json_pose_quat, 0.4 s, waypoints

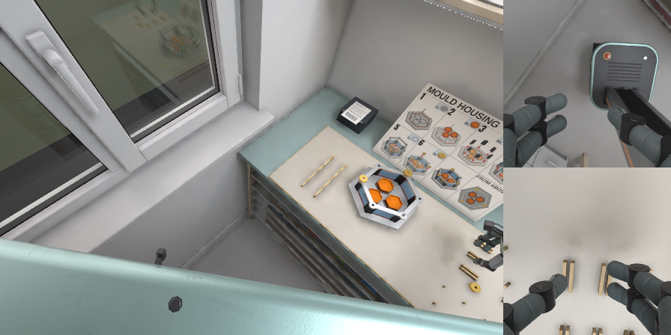R 365 -636 92, 0 0 -100, 87 -49 0, 37, tips 0 -28 145, 12 27 146, -12 27 147. L 131 239 107, 0 0 -100, 0 -100 0, 38, tips 0 28 146, 12 -27 147, -12 -27 147. Base. Camera 118 8 826, 51 8 -86, 15 -99 0
{"right": {"position": [0.365, -0.636, 0.092], "rotation": [0.001, 0.863, 0.505, 0.001], "gripper": 0.037, "thumb": [0.000, -0.028, 0.145], "index": [0.012, 0.027, 0.146], "middle": [-0.012, 0.027, 0.147]}, "left": {"position": [0.131, 0.239, 0.107], "rotation": [0.002, -1.000, 0.000, 0.000], "gripper": 0.038, "thumb": [0.000, 0.028, 0.146], "index": [0.012, -0.027, 0.147], "middle": [-0.012, -0.027, 0.147]}, "base": [0.000, 0.000, 0.000]}

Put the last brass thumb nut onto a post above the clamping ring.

{"right": {"position": [0.326, -0.642, 0.077], "rotation": [0.000, 0.632, 0.775, 0.001], "gripper": 0.038, "middle": [-0.012, 0.027, 0.146]}, "left": {"rotation": [0.001, -1.000, 0.000, 0.000]}}
